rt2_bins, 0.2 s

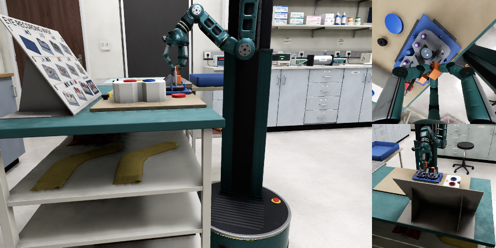R 155 -291 978, 5 -8 -100, -56 83 -9, 23, tips 0 -19 151, 18 10 151, -18 10 151. Base. Camera 1226 101 1014, -92 -30 -26, -31 95 -1

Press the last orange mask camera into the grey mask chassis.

0 127 129 118 128 127 116 240 128 128 128 128 128 128 128 128 128 128 128 128
